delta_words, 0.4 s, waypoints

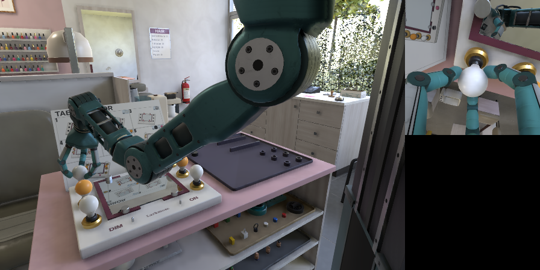R -404 333 673, -24 97 -9, 31 -1 -95, 37, tips 0 -26 152, 24 14 152, -23 13 152. Base. Camera 427, -1 30 95, 100 2 0

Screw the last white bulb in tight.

R right 1 up 1 near 1 cw 46 close 16t500512496i484491493m518490492 B500500500
